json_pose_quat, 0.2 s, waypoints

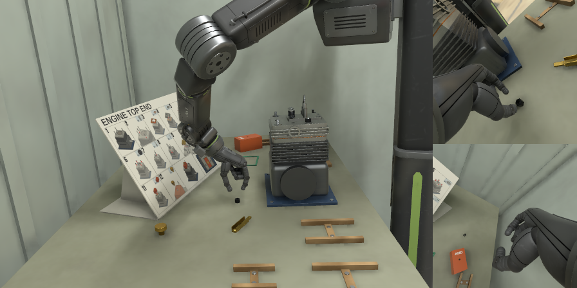R 450 -265 1138, 0 0 -100, 100 0 0, 14, tips 14 20 91, 14 57 92, 5 37 62, -8 34 56, -18 32 50. L 325 199 784, 0 0 -100, 87 48 0, 12, tips 13 -22 104, 13 -57 105, 5 -37 62, -9 -33 56, -18 -32 51. Base. Camera -69 1075 1184, 43 -86 -27, -90 -43 -8
{"right": {"position": [0.450, -0.265, 1.138], "rotation": [0.001, 0.706, 0.708, 0.001], "gripper": 0.014, "thumb": [0.014, 0.020, 0.091], "index": [0.014, 0.057, 0.092], "middle": [0.005, 0.037, 0.062], "ring": [-0.008, 0.034, 0.056], "little": [-0.018, 0.032, 0.050]}, "left": {"position": [0.325, 0.199, 0.784], "rotation": [0.001, 0.508, 0.861, 0.000], "gripper": 0.012, "thumb": [0.013, -0.022, 0.104], "index": [0.013, -0.057, 0.105], "middle": [0.005, -0.037, 0.062], "ring": [-0.009, -0.033, 0.056], "little": [-0.018, -0.032, 0.051]}, "base": [0.000, 0.000, 0.000]}

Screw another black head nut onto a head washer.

{"right": {"little": [-0.018, 0.033, 0.050]}, "left": {"position": [0.324, 0.200, 0.774], "rotation": [0.001, 0.585, 0.811, 0.002], "little": [-0.018, -0.033, 0.050]}}
